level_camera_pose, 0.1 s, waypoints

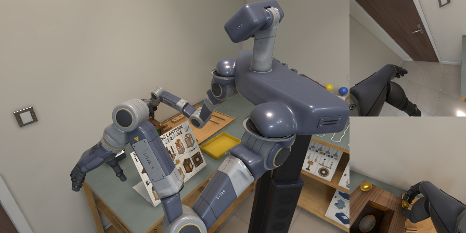R -191 752 1331, 0 100 0, -48 0 88, 18, tips 14 30 124, 24 64 125, 7 62 125, -10 41 57, -22 41 52. L -225 458 466, 0 100 0, 100 0 6, 96, tips 15 12 123, 21 -106 124, 4 -106 125, -13 -107 122, -28 -104 102. Base. Camera 963, -2 49 87, 100 4 0
R452688583500600500452500588018t500500500i500500500m500500500r500500500l500500500 L444615367500600500600500506096t500500500i500500500m500500500r500500500l500500500 B500500500

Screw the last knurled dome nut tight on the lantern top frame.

R452688583500600500471500596003t503512497i499495499m500499499r500501499l500501499
